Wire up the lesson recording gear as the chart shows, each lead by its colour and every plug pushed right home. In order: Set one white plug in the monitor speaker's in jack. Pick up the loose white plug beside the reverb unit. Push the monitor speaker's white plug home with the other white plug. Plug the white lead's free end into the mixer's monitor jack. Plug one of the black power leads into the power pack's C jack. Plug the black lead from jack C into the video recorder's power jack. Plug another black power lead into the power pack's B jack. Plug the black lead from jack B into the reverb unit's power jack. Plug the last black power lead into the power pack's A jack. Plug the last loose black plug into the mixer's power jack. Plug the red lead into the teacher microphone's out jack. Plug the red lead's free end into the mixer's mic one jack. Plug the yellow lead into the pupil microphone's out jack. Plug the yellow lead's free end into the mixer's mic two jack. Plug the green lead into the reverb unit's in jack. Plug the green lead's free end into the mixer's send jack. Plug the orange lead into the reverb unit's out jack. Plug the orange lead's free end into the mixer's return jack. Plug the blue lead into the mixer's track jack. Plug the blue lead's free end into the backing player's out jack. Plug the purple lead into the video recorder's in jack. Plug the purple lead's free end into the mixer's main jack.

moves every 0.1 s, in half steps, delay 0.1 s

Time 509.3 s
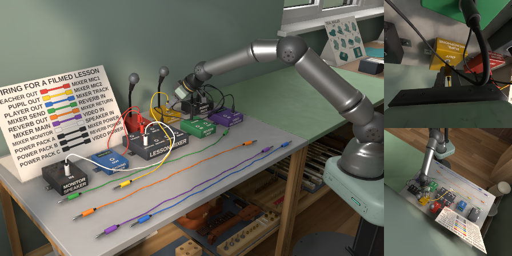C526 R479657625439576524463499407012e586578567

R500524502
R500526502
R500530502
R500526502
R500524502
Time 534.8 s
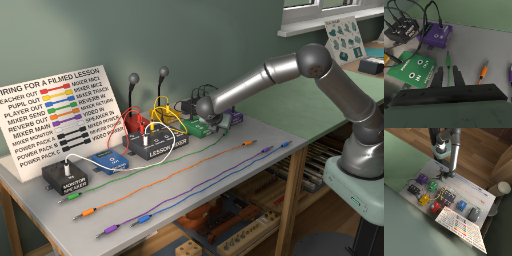C526 R534661584531564570591500460024e589575520

hold
hold
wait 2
R505504510
R511506523500502500500
R514510535
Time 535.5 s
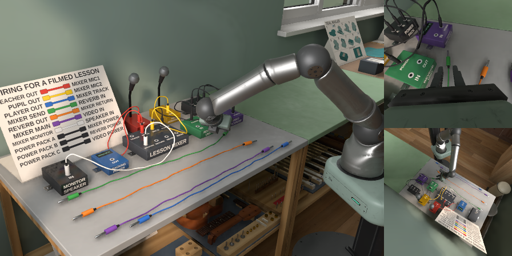C526 R534662585531564570591500459024e588575521

R518516539500504500500
R516522535
R513526525
R507526514
R504522506e490514495
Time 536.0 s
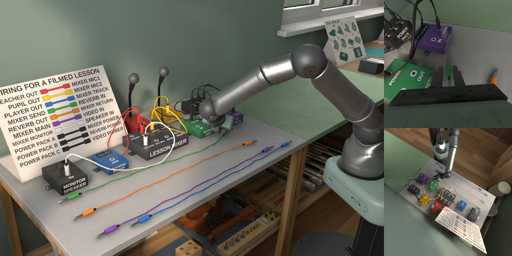C526 R538667594533564569590500457024e586577524

R502518502
R500512500
R500506502
hold
R500502500500500500476
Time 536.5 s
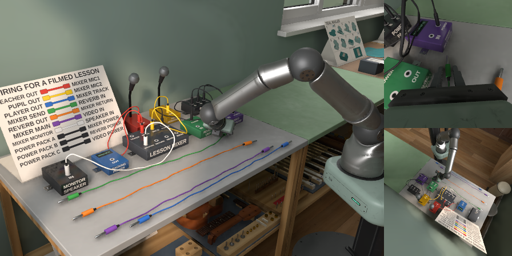C526 R539671594533564569590500457024e585578523

hold
hold
hold
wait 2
R502494502
R506484504
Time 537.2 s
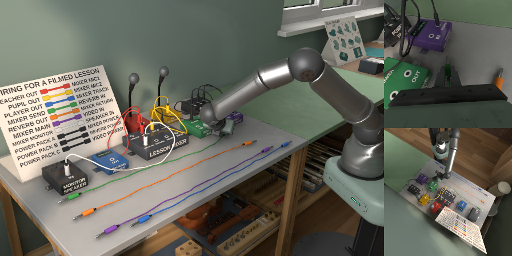C526 R539670594533564569590500457012e585578523

R518472503498502502500
R532468498498504506500
R550470493495506510500
R563478485495508512500
R571482484493510514500
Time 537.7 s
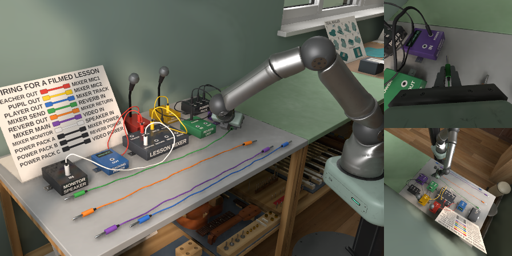C526 R550663593531568566588505453012e596567524

R575484482493512514500
R575486482493512514500
R575486482493512514500
R575486482493512516500
R573484482493512516500
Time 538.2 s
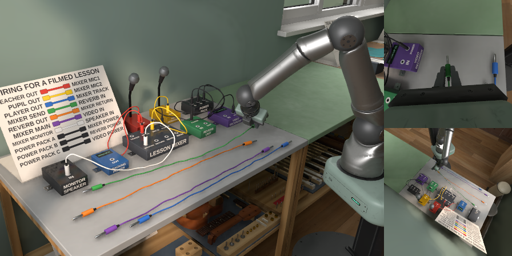C526 R570659589527577558581514444012e616553528

R569484482493510514500
R565486483493510512500
R551490489496508508500
R532494494498506506500
R514498495
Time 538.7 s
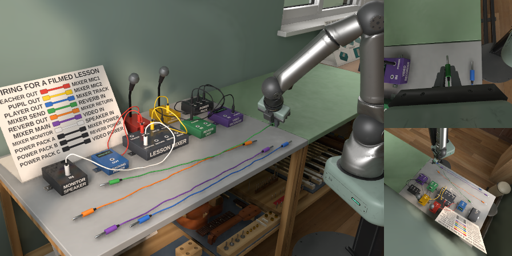C526 R585656585523582552575520437012e635545537

hold
hold
hold
R500486500498500502500
R500468500498502504500
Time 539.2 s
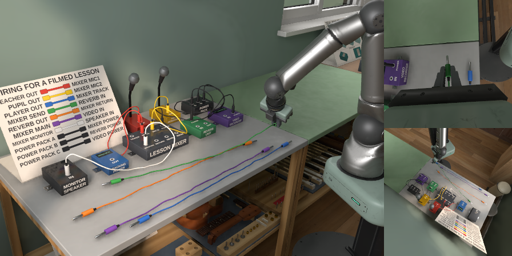C526 R586655585523582552575520436012e636545537

R498446500493506510500
R490428499491510516500
R482418501489516523500
R468418500485518527500
R452426503484518529500
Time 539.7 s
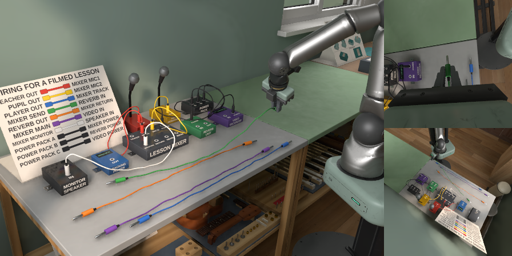C526 R582635584512590541563525426012e655543551

R438436507484518529500
R423450508484518529500
R413462511484518529500
R405474513484518529500
R403484513484518529500
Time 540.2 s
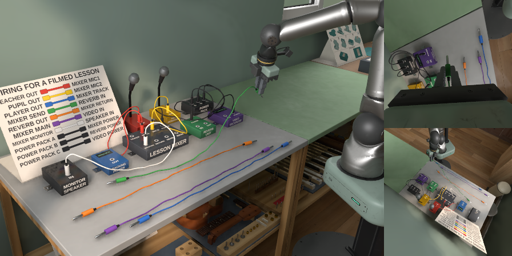C526 R560622587493596526541527413012e649543547

R401492513484518531500
R401496515484518531500e428512464
R401498515484518531500
R399500513486518531500
R403506515484518531500
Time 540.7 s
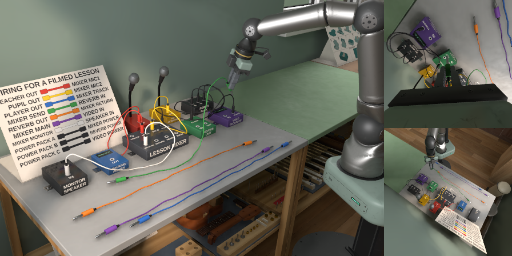C526 R536621590472595516521522405012e632546540

R405514513484518531500
R415530512484518531500
R429550508484518531500
R452570505484518529500
R474582503485518527500
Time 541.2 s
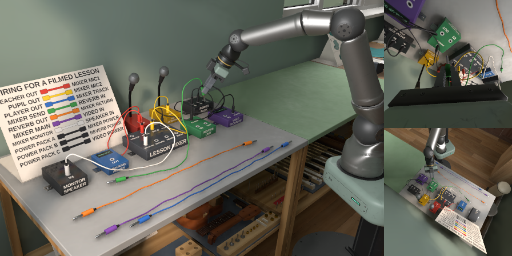C526 R512631593446584509497508400012e615552541

R490586501487514523500
R498582502491510518500
R502566500495506510500
R502542498e487508511
R502520498e492504502
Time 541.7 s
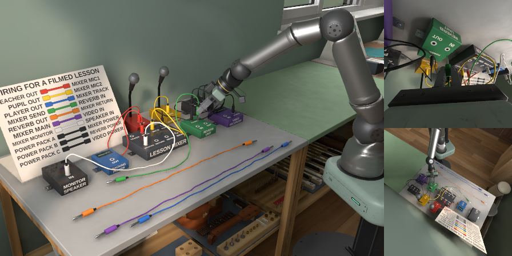C526 R510649593436576508488500401012e611554548

R502508498500500500500e498500500
hold
hold
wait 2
R500504500
R498508500
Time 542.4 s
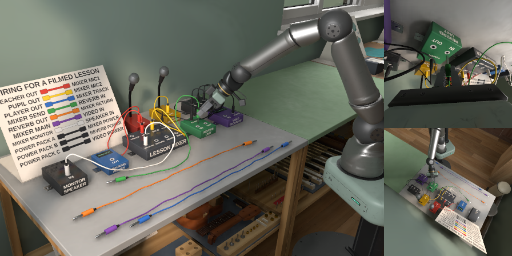C526 R510650593436576508488500401012e611554548

R498512500
R500512500
R502512500
R500512500
R500512500
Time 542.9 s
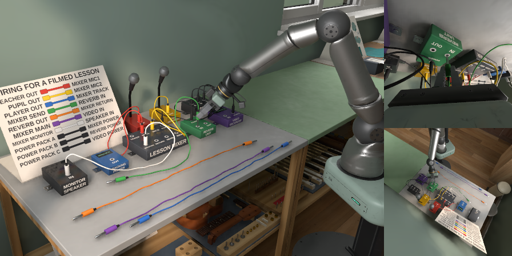C526 R510654593436576508488500401012e609555550

R500512500
R500510500
R500510500
R500512500
R500514502
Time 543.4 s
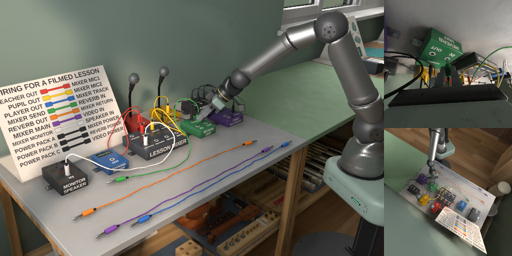C526 R510656593436576508488500401012e608556551

R500516502
R500514502
R500516500
R500520500
R500524502
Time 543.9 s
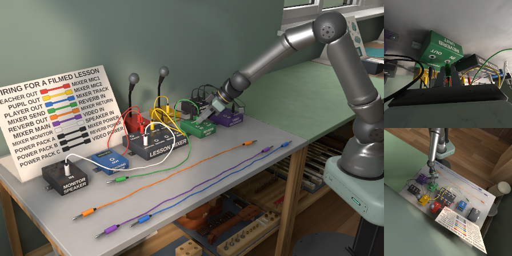C526 R510658593435576508488500401012e608556552

R500526502
R500524502
R500522500
R500522500
R500526500
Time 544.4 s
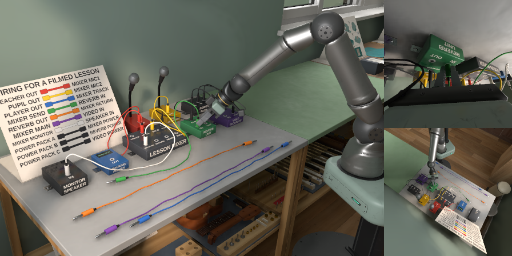C526 R510661593435575508488500401012e607557553

R500532500
R498502500500500498500
hold
hold
hold
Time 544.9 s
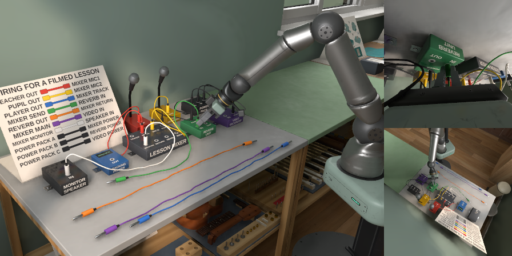C526 R510661593435576508488500401012e607557553

hold
hold
R500502500500500498512
hold
hold
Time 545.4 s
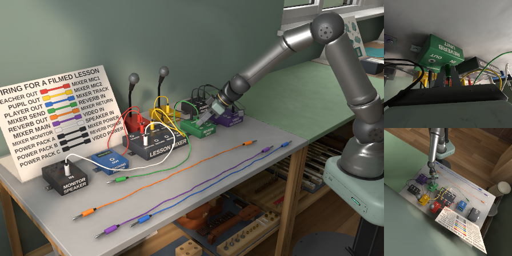C526 R510661593436576508488500401024e607557553

R500500500
R502498500
R508490498
R516478497
R524462497
R528452497
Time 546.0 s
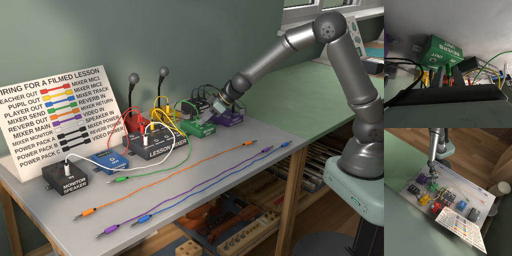C526 R513657592436576508488500401024e611554551

R526456497
R516466497
hold
R502496500
hold
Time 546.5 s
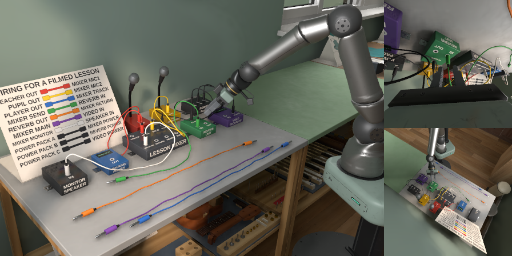C526 R517649592436576508488500401024e618551549

hold
R500492500498502500500
R500480500
R498464500494506500500
R498452498488512497500
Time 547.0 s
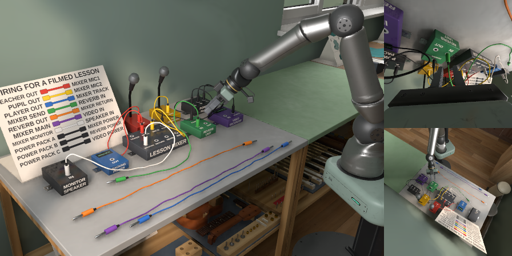C526 R517644592436576507486498401024e619550548

R496446492482518495500
R493448486476522495500
R485454477474524495500
R477462471472526495500
R470476460472526495500
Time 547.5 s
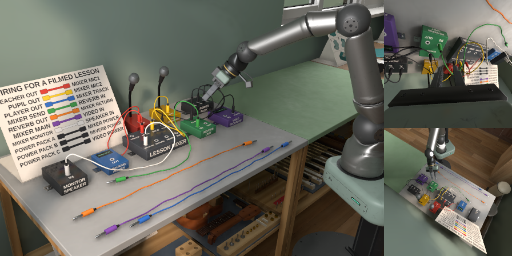C526 R514631587441581503465478409024e621549542

R466486456474526495500
R464492452474526497500
R463498450472526497500
R463500450472526495500
R463502450472526495500
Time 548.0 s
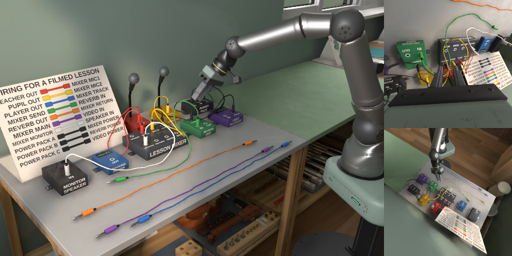C526 R505629574445584496443459429024e614553536

R465502450472526495500e469518474
R465500450474524495500
R463500450474524497500
R462500452472526497500
R463500450472526495500
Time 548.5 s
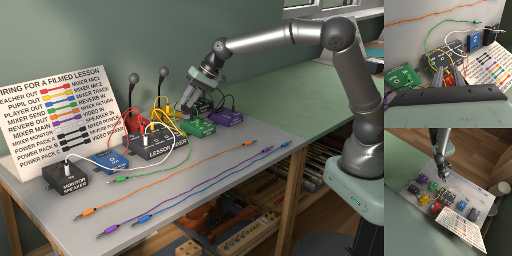C526 R495629560448584488426448458024e605558530

R463500450474524495500
R463500450474526497500
R463500450472526497500
R463498450472524497500
R462498452474524495500
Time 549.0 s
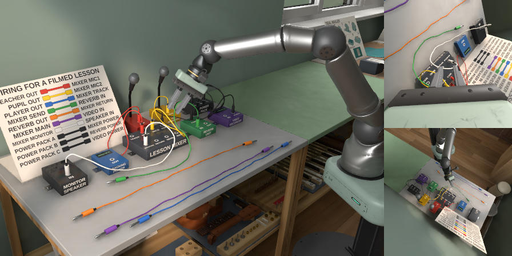C526 R484629546448583479417445491024e598564527

R463498450474526495500
R463500450472526497500
R462500452472526497500
R462500454474526495500
R462502452474524495500e477528483
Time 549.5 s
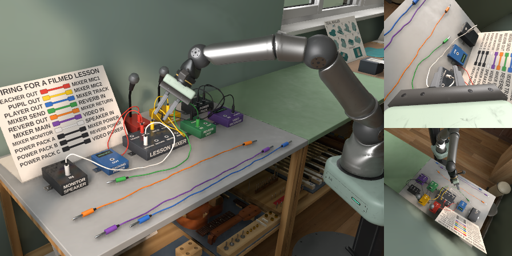C526 R474629532446579472416452525024e592570524

R462506452472524497500
R462510452472526497500
R462516454474526497500
R466524456474526497500
R470532462472526495500
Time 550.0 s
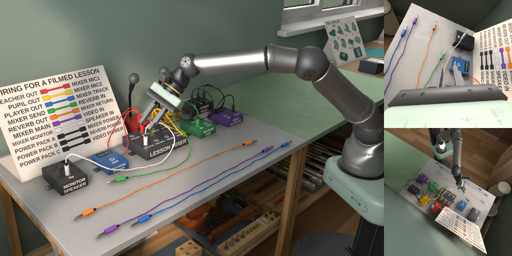C526 R464633519442574466424466556024e586578520

R474538467472526495500
R477546473474526497500
R483550479474524497500
R487554483474524495500
R490556491474524495500
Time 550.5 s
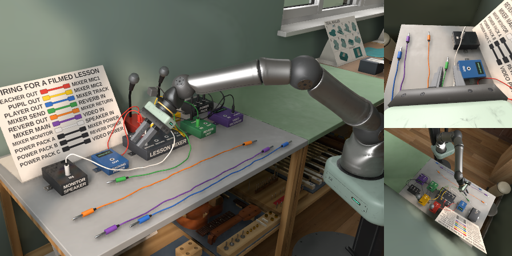C526 R458645512437568462440487579024e582584518

R496558494478522497500e490516495
R498556500484516497500e490518495
R498552498490510499500
R500540502
R500526498
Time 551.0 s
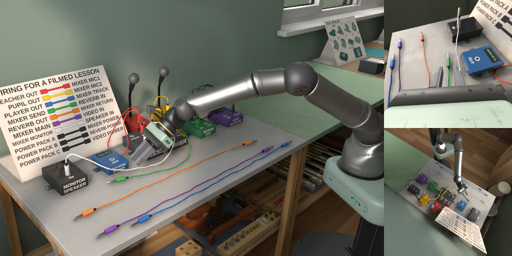C526 R458659512433564462450500587024e580588517

R500510500
hold
hold
hold
hold
R490504493
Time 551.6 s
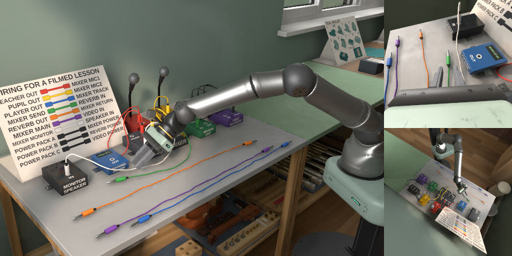C526 R458661511433564462450500587024e579589518

R479508487500502500500
R467512482500504500500
R461514478500504500500
R463524482
R473528487500502500500
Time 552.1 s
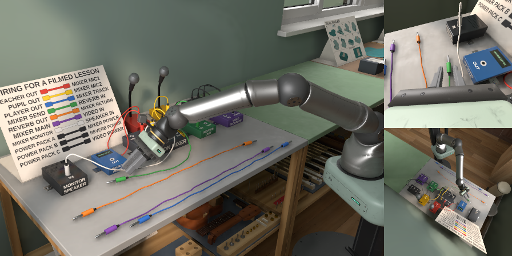C526 R449665507433564464452500588024e574598517

R484526493
R492522496
R496516500
R498512500
R500508500
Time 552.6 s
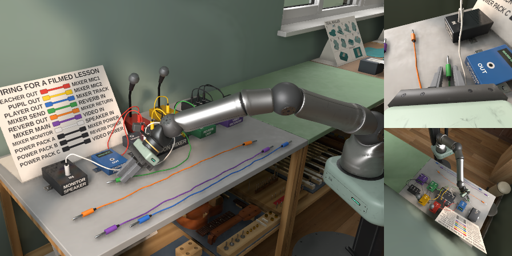C526 R447670506432564464453500588024e572603517

hold
hold
R500502500500500500476
hold
hold
hold
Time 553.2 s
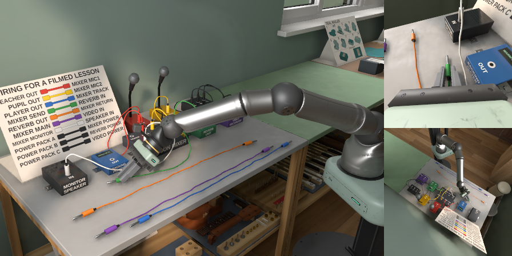C526 R447670506432564464453500588013e572603517

hold
hold
R500492500
R500478500502498498500
R500458500508494496500
R502444500514490493500
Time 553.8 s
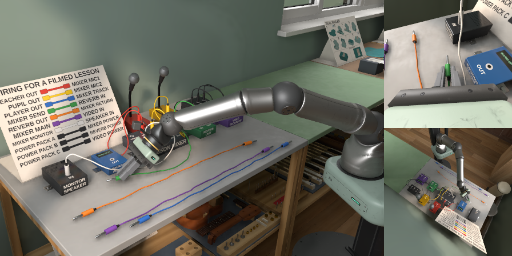C526 R447666506434566464451498587013e572602517

R504432500521486489500
R504430502525482487500
R506432504529482487500
R511434511529482487500
R525434515529482487500
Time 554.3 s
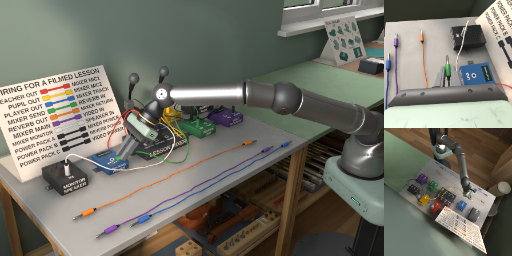C526 R449647507447580473437484576013e570604520

R537436524529480487500
R547436528527480485500
R550440537527482485500
R552444545529482487500
R552452549529480485500
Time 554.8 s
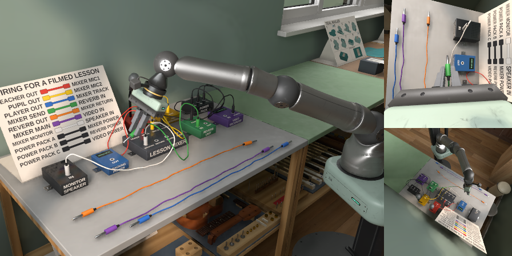C526 R461630516461591488423474558013e572598524

R547462555529480485500
R541470560527482485500
R537474562527482485500
R531484566529480485500
R527490563529480487500
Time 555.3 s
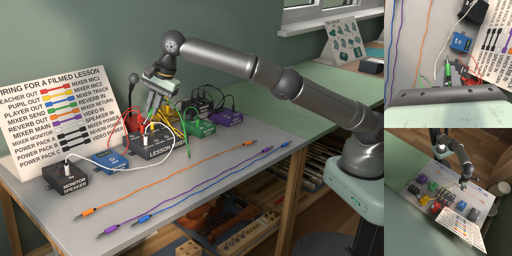C526 R472622533473596508410472535013e573594528

R523494565529482487500
R519496567529482485500
R515500567529482485500
R513502567529482487500e498506492
R511506563529480487500e501504480
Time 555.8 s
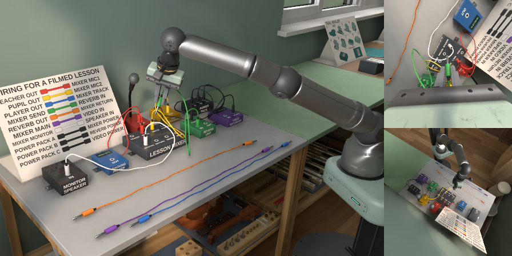C526 R476621551482594530403477511013e573595529

R513518561529480485500e506500466
R515528557529482487500
R516542543529482487500
R514556531529482487500
R509564518529482487500
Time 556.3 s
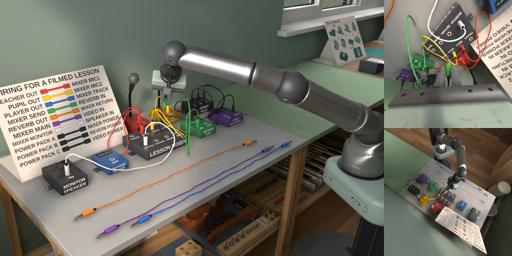C526 R480631565486585551401490489013e576595516

R503566510527484489500
R500568504520488491500
R500562502512490495500
R500548500506494496500
R502532500
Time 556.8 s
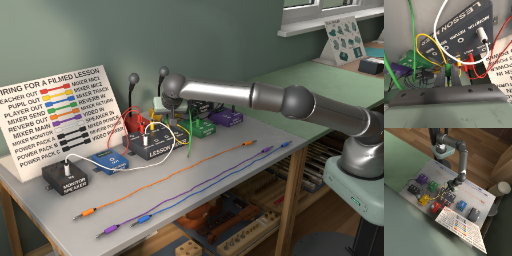C526 R480647567485576563403500477013e576603506

R500516498
hold
hold
hold
hold
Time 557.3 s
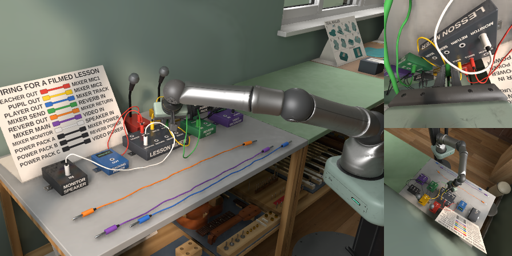C526 R480649566485576563403500477013e576603505

hold
R500502500
R500506500
R502510500
R502512500
R500512500
R500512500
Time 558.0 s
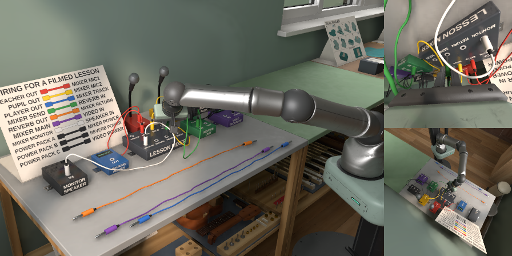C526 R481652566485576563403500477013e576604504

R500510500
R500512500
R500512500
R500512500
R500512502
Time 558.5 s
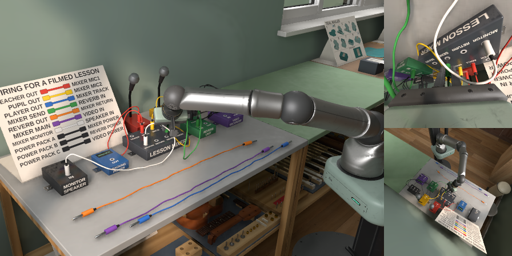C526 R481654566485576563403500477013e576605504

R500514502
R500518502e498514494
R500516502
R500516502
R500520502
